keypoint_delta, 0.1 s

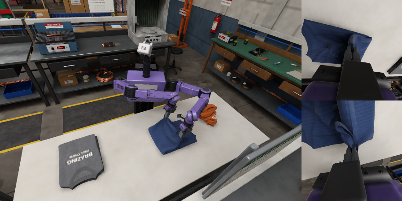R 203 918 826, -15 99 -7, -89 -17 -43, 5. L 299 911 630, -15 98 -8, -86 -17 -49, 8. Base. Camera 1909, 5 67 74, 100 -7 0

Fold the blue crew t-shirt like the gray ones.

R497500498496500498505501502 L495500497503501504495500499 B500500507
